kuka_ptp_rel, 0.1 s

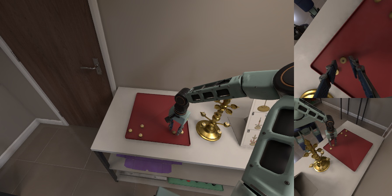R joints 20 55 53 113 -63 48 89, 444 165 48, 0 0 -100, 32 95 0, 40. Torso joints 408. Camera -4 166 728, 66 27 -70, 38 -93 0

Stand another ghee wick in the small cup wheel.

PTP_REL {A1 -0.34, A2 0.42, A3 -0.60, A4 -0.08, A5 -0.50, A6 -0.46, A7 0.30}
